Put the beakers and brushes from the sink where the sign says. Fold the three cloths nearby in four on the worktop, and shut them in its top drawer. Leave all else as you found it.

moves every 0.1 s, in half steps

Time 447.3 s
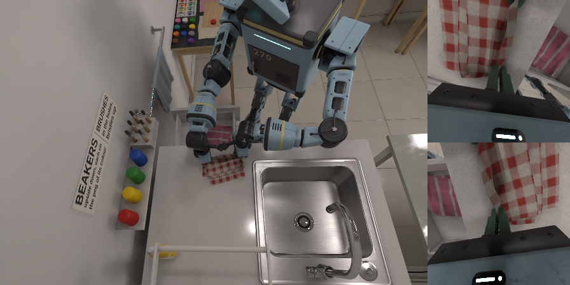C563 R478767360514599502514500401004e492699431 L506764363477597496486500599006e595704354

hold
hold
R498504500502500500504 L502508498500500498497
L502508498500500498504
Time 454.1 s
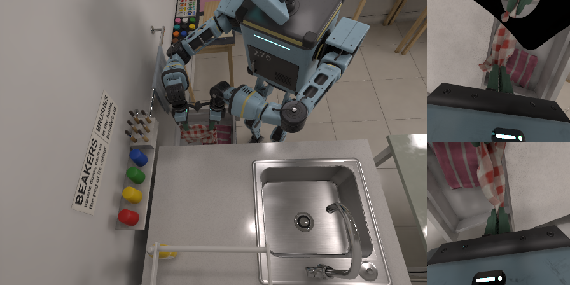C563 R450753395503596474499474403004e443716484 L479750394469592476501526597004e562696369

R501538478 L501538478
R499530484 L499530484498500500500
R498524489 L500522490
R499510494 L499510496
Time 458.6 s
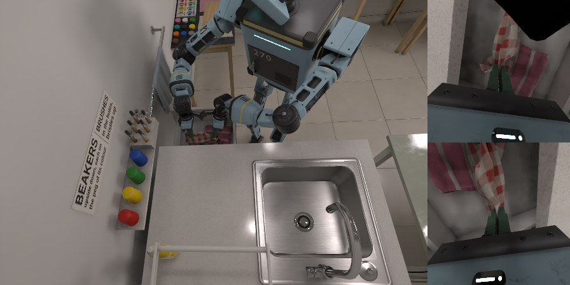C563 R450781401503595468499468405004e446728496 L479779400468590470500532595004e560711376

R501514515498500500500 L500514508
R501514515496500499500 L501514506496500499500
R501514515 L501512506
R501514513498500500500 L499510504
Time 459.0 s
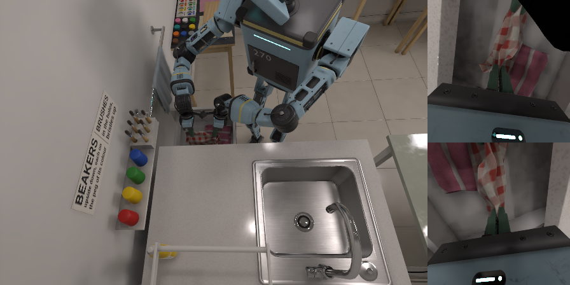C563 R451784404503594466499466406004e446729500 L479782401469590468500534594004e559713378

R500512510498500502500 L500504502
R500508508
hold
R500502502
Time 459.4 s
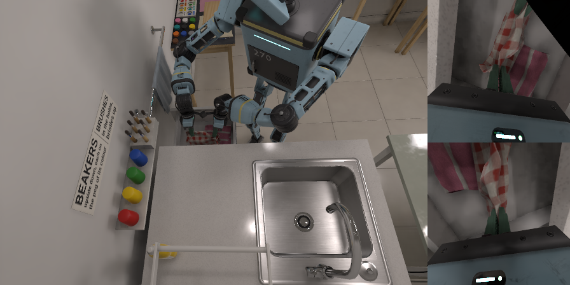C563 R451786405503594465500465406004e446730502 L479782402469590468501534594004e558713378

hold
hold
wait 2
R502504502 L500502502
R501508506 L501506506
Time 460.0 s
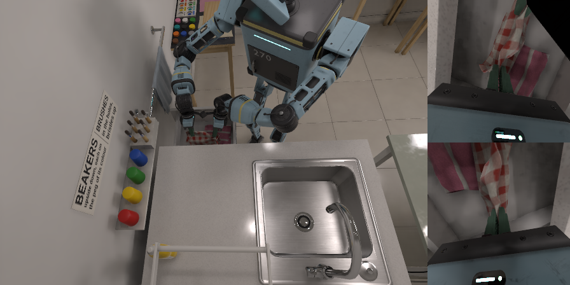C563 R451787406503594466500466406004e447730502 L479782402469590468501534594004e558713379

R500512510 L500512510
R499514514 L499514512498500500500
R501516516 L499514512
R501516516 L501514513
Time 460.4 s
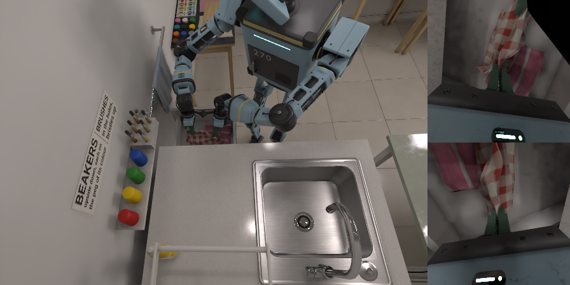C563 R451790409503594465500465406004e447731505 L479785404469589467501534594004e557715381

R501516515500500498500 L501514513
R501516515 L499514514
R499516514 L499514514
R499516514 L501514513
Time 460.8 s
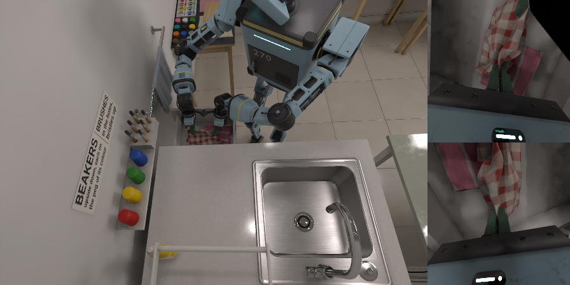C563 R451793412503594466499466406004e447732507 L479788407469589468501534594004e557717383

R499514512 L500510508
R500510508 L501508506
R501504504
R502502502 L500502502
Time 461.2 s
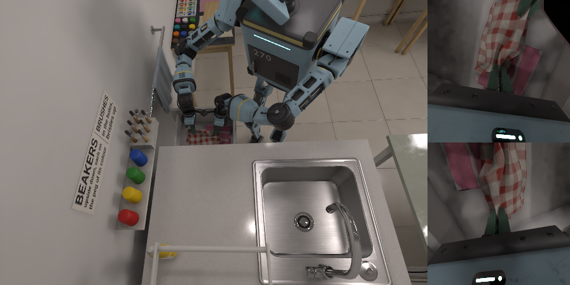C563 R451795414503594466499466406004e447732509 L479790409469589468501534594004e556718384

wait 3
R500500500
R500500502502500498500 L500500502502500500500
R499500504506500499500 L501500504506500501500
R499500504508500500500 L501500504508500500500
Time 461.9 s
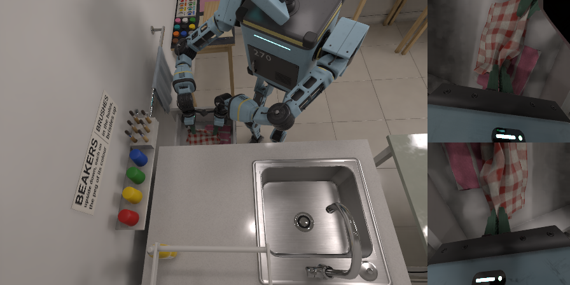C563 R451795414504594467499467406004e447732509 L479790409469590469500533594004e557719384

R499502504508500500500 L499500504508500500500
R499502506508500502500 L499500504508500500500
R501502506508500502500 L501502504508502500500
R501500506506500499500 L501500504506502499500e503496495
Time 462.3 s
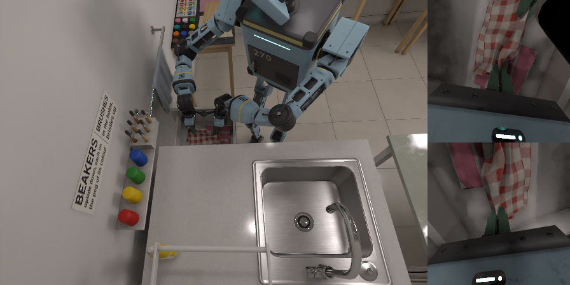C563 R451795415503596473500473404004e447731507 L479790410469592475501526596004e558719383

R499500506508500500500 L499500504508500500500e501496494
R499500506508500500500 L499500504508500500500e503498495
R499502506508500500500 L501502504508500500500
R499500504508502500500 L501500504508500502500
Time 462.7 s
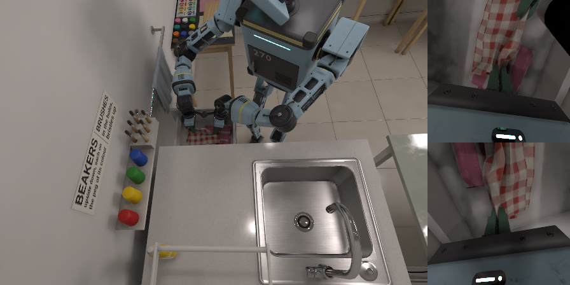C563 R450795417504598479500479402004e447731505 L479790411469593481501521598004e559719382

R501502506508502500500 L501502504508500500500
R501502506508500500500 L499500504508500500500
R499500506508500500500 L499500504508500500500
R499500504508500500500 L501500504508500500500
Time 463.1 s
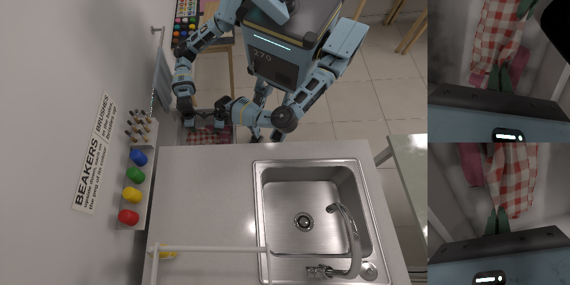C563 R451796418504599484499484401004e447731503 L479790412469594486501515599004e560719381

R499500506508500500500 L501500506506500499500
R499502506508500502500 L501500506506500499500
R499502506508500502500 L501500504508500500500
R499500504508500500500 L502502502508500500500
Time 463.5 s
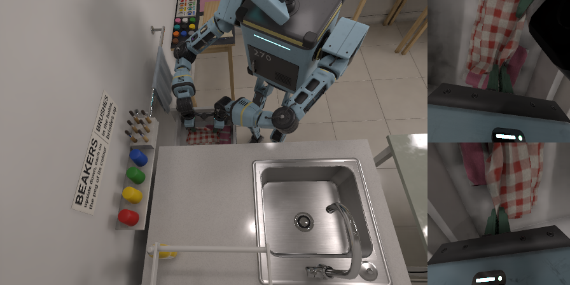C563 R451796419504599491499491400004e447731501 L479790413469595492501509600004e561720380

R499500504506500499500 L500500502506500501500
R499502504504500501500 L500500502504500501500
R499500504504500501500
hold
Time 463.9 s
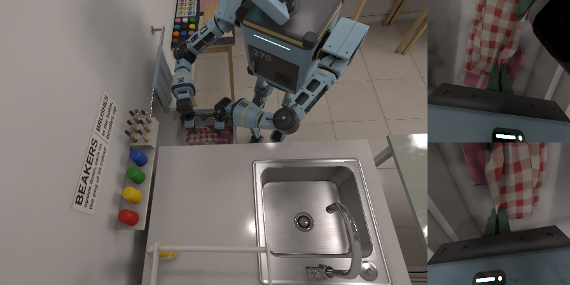C563 R451796420504600494499494400004e447730500 L479790414468595495501506600004e562721380

R500500500
R500502500500500500500
R500502500500500500514 L500500500500500500514
R500500500500500500504 L500498502502500500504
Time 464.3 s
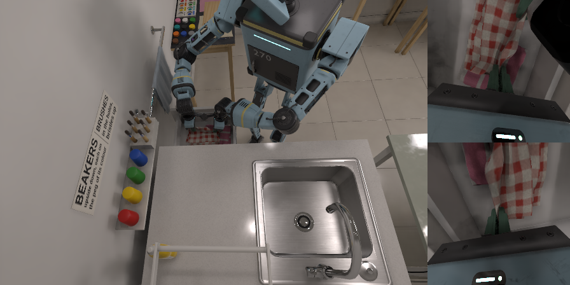C563 R451796420504600495499495400004e447730499 L479790414468595495501506600004e562721380

R500498500500500500504 L500498502502500498508
hold
R502498502500500500507 L500498500500498500507
R502498502 L502496502
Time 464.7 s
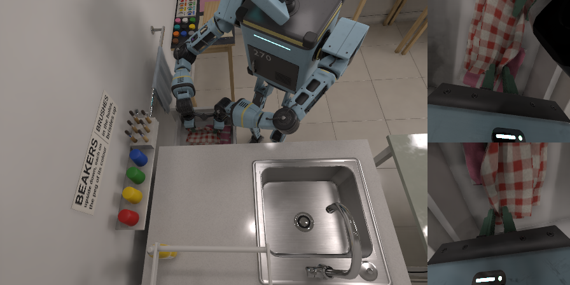C563 R451796420504600495499495400018e447730500 L479790414469595496501505600017e562721380

R502496502 L502496502
R499492504 L500494502
R499490504500500500504 L499490504500500500504
R501486506 L500486510
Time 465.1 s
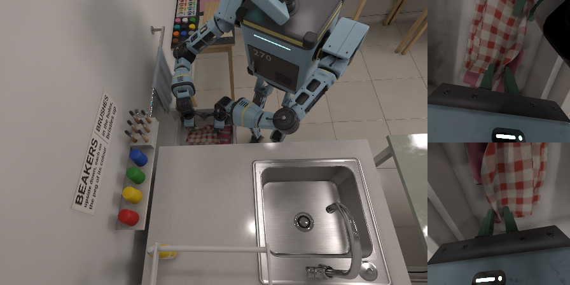C563 R451794421504600495499495400022e446730501 L479788414469595495500505600021e561720379

R503480507500500500503 L499482512500500498503
R501474506 L502476511
R503466505500500500504 L506470509500500500504
R506454501500500498500 L513458505500500498500
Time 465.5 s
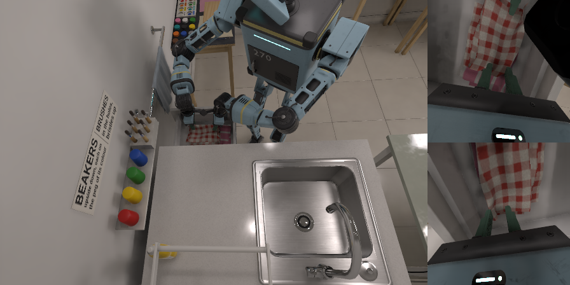C563 R451789422504600494499494400029e445728502 L479783417469595495500505600028e561718379

R511440498500500498504 L520444500501500496504e503466478
R511432494500500498500 L523436499
R513430495501500496504 L525432497499500496504
R513430495501500496500 L525434497
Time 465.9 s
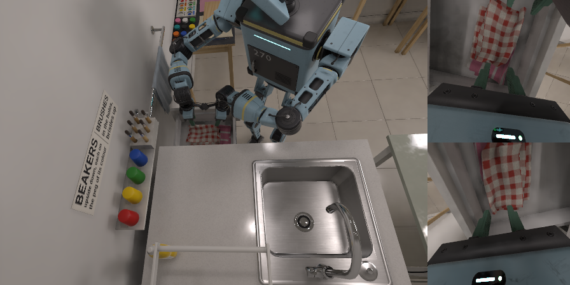C563 R453774421505600494499494400037e443723501 L485770417472596495500505600036e562711374

R511430494499500496504 L523434499501500496504
R511428494 L525434499501500494500
R511432494501498496500 L525434499
R509444494 L521446498499498496500e502466488
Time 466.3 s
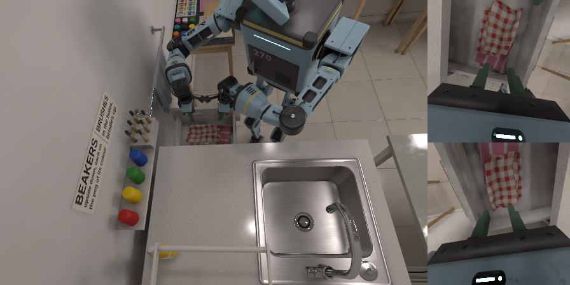C563 R455761420507600494499494400041e441719499 L489757417474597496501505600040e564704370

R509460496 L513464499e500472492
R504478499e495486495 L506480499500500498500
L502494500
hold
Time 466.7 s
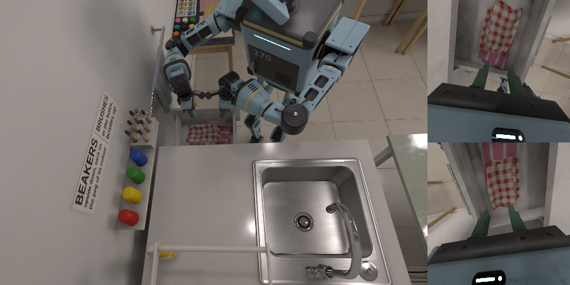C563 R457754419508599494500494400041e440716497 L492751416476597495500505600040e564700369

hold
R503488497496506499500 L502490488496506499500
R506472493492512500500 L507476475490512500500
R506456491487518503500 L512460462485518501500
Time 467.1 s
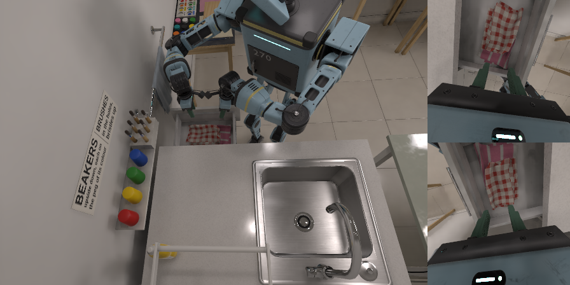C563 R457751419508599491495492400041e440715497 L492748414476597493504508600040e565698368

R509446488483524505500 L514450452482522500500
R509442488481526504500 L516444446480524500500
R507442487481526504500 L516444444480526500500
R507442487481526504500 L514446446480526500500
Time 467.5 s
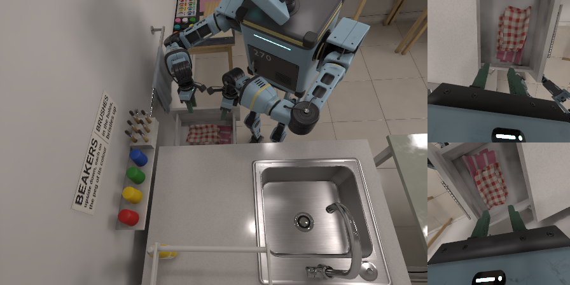C563 R459740416503598479480480404041e439713498 L496738405474595485519521596040e570689363

R507440487481526504500 L514444446480526500500
R507440487481526504500 L516444446479524502500
R507440487481524504500 L515444448479524502500
R507440487481524504500 L513444448480524500500
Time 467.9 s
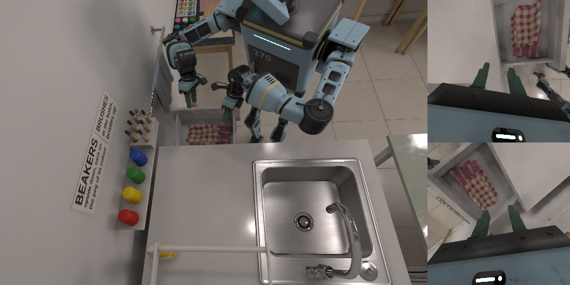C563 R460725413493593463461464416041e438710497 L499725392469592475539537585040e577680358

R506442489481524502500e494472491 L513446450480524500500
R506454491485520503500e491464496 L511456457484520501500
R503466495489516502500e493472496 L509468469488514499500
R501482496 L503484484
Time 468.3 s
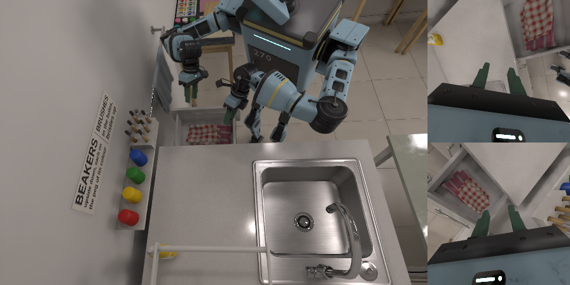C563 R461715411485588454449454427041e436704495 L502715383465588468551546573040e584674356

R500496498498502500500 L501496496498502500500
R500500500
hold
hold
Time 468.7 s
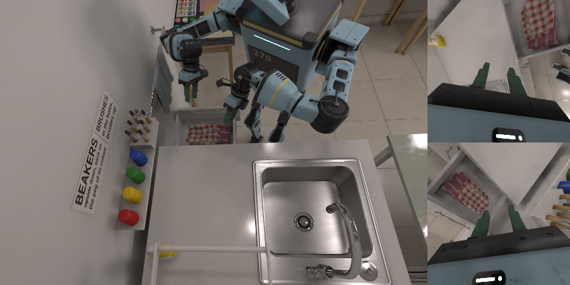C563 R461714411485587454448453428041e436704495 L502714382465588468551547572040e585674356

B499501494
B498502483
R500500500 L500500500 B497504471
B496505459
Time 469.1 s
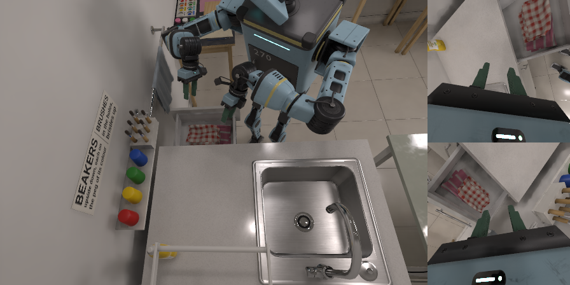C563 R460714415483587454446453430041e439704501 L500715384464588469554547570040e580674355

B494507449
B493508441
B493509434
B492509427
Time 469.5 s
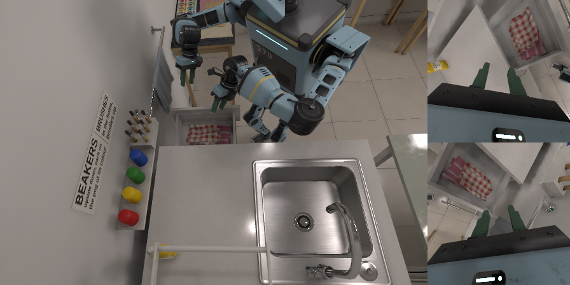C563 R456714433476587457436453439041e449704524 L490714397459588475564547561040e563674355

B492510424
B492510423
B492511423
B492510424
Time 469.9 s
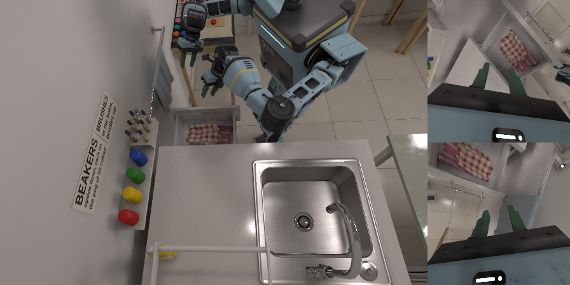C563 R455714463466587465422453458041e469704550 L479714420454588487578547542040e541674360

B492510428
B493509435
B494507443
B495506451
